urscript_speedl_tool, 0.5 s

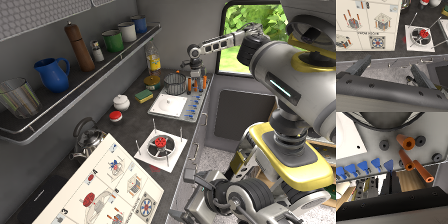R 144 563 845, 19 98 -7, 33 0 94, 3. L 11 488 206, -52 77 38, 59 0 81, 110. Base. Camera 1491, -5 66 75, 100 8 0

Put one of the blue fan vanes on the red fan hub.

speedl(in_tool([0.038, -0.173, -0.075, -0.12, 0.00, -0.54]), a=5) # right
rq_move(255) # right
speedl(in_tool([0.000, 0.000, 0.000, 0.00, 0.00, 0.00]), a=5) # left
rq_move(0) # left
set_base([0.000, 0.000, 0.000])
